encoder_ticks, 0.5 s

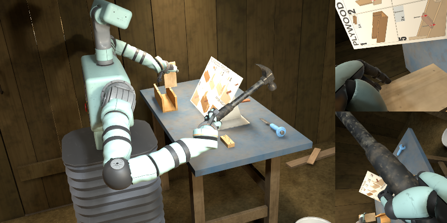R joints -24 69 22 124 -48 58 -136, 321 -277 380, -3 95 32, 72 24 -65, 0, tips 33 56 80, 18 29 62, -2 29 60. L joints 12 95 -38 104 29 -66 59, 412 639 214, 0 84 -54, -100 0 0, 47, tips 14 1 104, 13 -79 105, 6 -38 52. Torso joints 330. Base. Camera -81 -1467 973, 19 89 -42, 97 -25 -8
1779,2833,2294,3455,1506,2706,505,0,33,56,80,18,29,62,-2,29,60,2184,3131,1615,3236,2376,1296,2718,47,14,1,104,13,-79,105,6,-38,52,330,0,0,2048

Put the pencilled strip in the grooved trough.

1783,2825,2295,3457,1502,2705,489,0,30,62,75,17,28,53,-3,30,51,2128,3167,1598,3019,2260,1620,2665,31,14,-20,104,13,-57,105,6,-38,52,330,0,0,2048
